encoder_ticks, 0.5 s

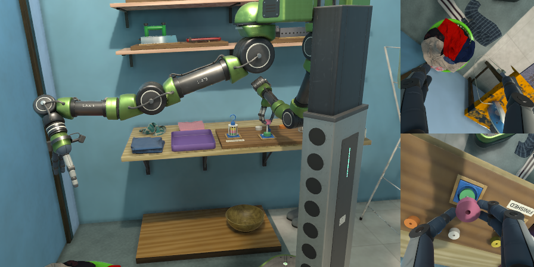R joints 18 17 100 -41 -105 -113, 513 -433 132, 2 0 -100, 18 98 1, 35, tips 0 -26 145, 12 26 147, -12 26 147. L joints 55 65 30 -36 -115 -65, 404 795 222, 0 0 -100, -100 0 0, 126, tips 0 75 145, 12 -74 147, -12 -74 147. Torso joints 619. Base. Camera -668 1106 676, 73 -62 -30, -66 -75 -4
2249,2238,3189,1581,848,767,35,0,-26,145,12,26,147,-12,26,147,2679,2783,2384,1642,742,1310,126,0,75,145,12,-74,147,-12,-74,147,619,0,0,2048

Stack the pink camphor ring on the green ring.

2249,2230,3178,1585,862,779,20,0,-15,142,12,17,145,-12,17,145,2679,2783,2384,1642,742,1310,126,0,75,145,12,-74,147,-12,-74,147,619,0,0,2048
